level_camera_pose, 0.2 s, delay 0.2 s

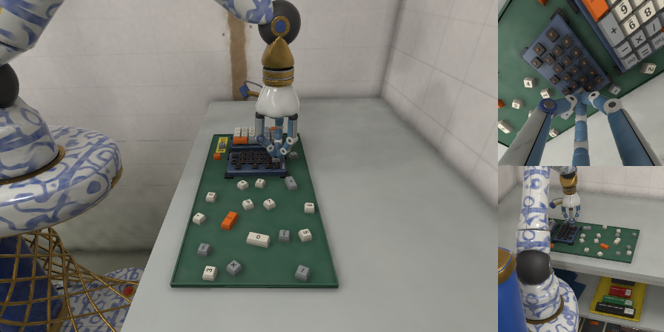R 51 317 556, 0 100 -1, 95 0 31, 0, tips 0 -7 147, 6 3 147, -6 4 147. Base. Camera 372, -2 54 84, 100 3 0
R513579389500600499595500531000t500500500i500500500m500500500 B500500500

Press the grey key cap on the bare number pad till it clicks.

R513582389500600499595501531003t500513493i485491490m516490490
